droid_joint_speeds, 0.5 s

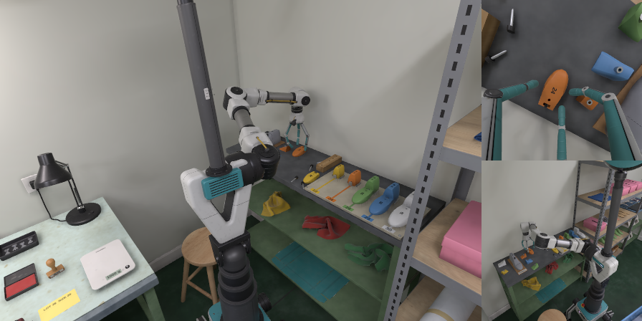R joints 120 7 96 100 71 78 66, 431 -647 31, 0 0 -100, 98 18 0, 61, tips 0 -62 200, 21 12 200, -21 12 199. Torso joints 238. Base. Camera -764 304 813, 78 -39 -49, -49 -87 -9

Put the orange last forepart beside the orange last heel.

[-0.05, 0.01, 0.06, 0.02, 0.07, -0.06, -0.03, 0.65, 0.000, 0.000, 0.000, 0.000, 0.000, 0.000, 0.000, 0.000, 0.000, 0.000, 0.000, 0.000, 0.000]
